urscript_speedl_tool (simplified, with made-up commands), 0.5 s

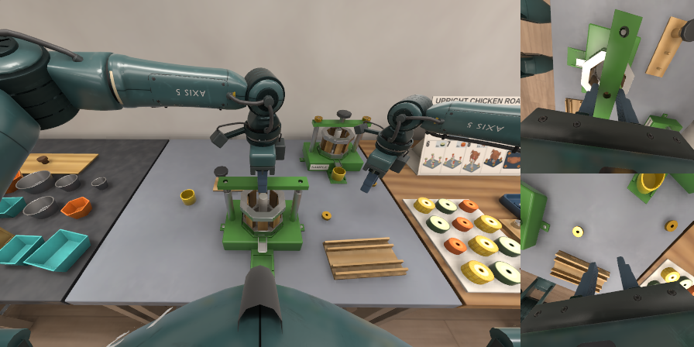R 306 378 363, 0 100 0, 71 0 70, 36. L 5 319 314, 1 100 0, 1 0 100, 32. Base. Head 0 43. Camera 527, 0 68 73, 100 0 0

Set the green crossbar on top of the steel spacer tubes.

right: speedl(in_tool([0.000, 0.000, 0.000, 0.00, 0.00, 0.00]), a=5)
right: rq_move(172)
left: speedl(in_tool([0.000, -0.001, 0.023, 0.00, 0.00, 0.00]), a=5)
left: rq_move(255)
set_base([0.000, 0.000, 0.000])
set_head([0.00, 0.00])
